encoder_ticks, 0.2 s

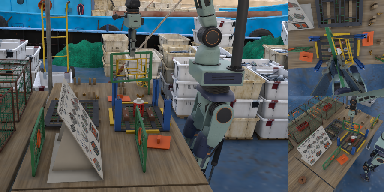R joints -1 13 17 106 -4 63 7, 445 114 347, -2 -1 -100, 21 -98 0, 9. Torso joints 442. Base. Camera 610 1841 681, -13 -94 -31, -99 12 4
2037,2193,2238,3252,1999,2765,2128,9,442,0,0,2048

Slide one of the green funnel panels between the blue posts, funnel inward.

1965,2198,2259,3256,1996,2753,2277,0,442,0,0,2048
